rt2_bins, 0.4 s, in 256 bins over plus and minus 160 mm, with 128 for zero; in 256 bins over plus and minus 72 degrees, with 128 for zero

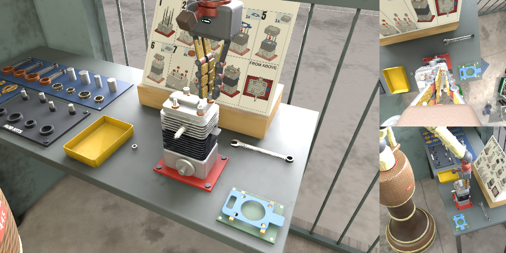R 609 160 226, 0 0 -100, 59 -81 0, 11. Camera 403 -329 542, 24 75 -62, 95 -31 -1

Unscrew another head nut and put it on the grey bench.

0 128 128 128 128 128 217 239
